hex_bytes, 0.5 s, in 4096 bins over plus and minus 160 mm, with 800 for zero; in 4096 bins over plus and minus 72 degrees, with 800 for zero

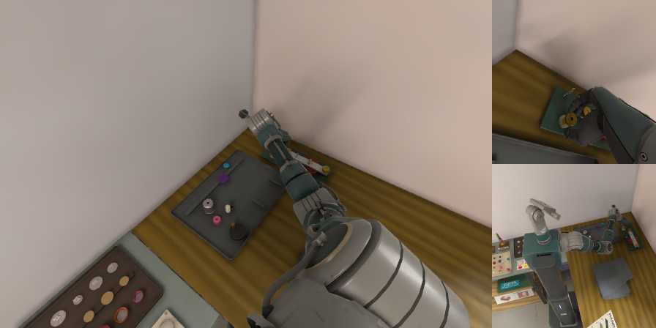R 111 625 638, 0 100 0, 72 0 69, 29, tips 13 23 125, 24 67 126, 6 67 125, -10 43 56, -22 42 51. Base. Head -46 48. Camera 683, 0 75 67, 100 0 0

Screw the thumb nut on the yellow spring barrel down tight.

7FB7EF8037F97FB1F0A228088227F38008018008007F68028017FA82E7F87FE843800801801800800
